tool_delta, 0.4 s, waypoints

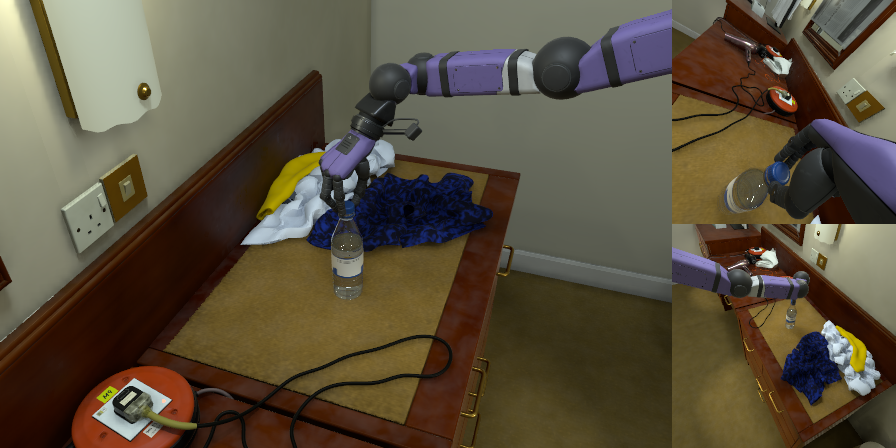R 4 603 923, -1 100 0, -80 -1 -61, 23, tips 14 28 121, 24 65 123, 6 67 123, -8 29 64, -17 31 56. Base. Camera 823, -2 57 82, 100 3 0

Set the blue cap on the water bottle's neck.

R503497510501500527485t504526490i497485496m500488495r500500499l500500501
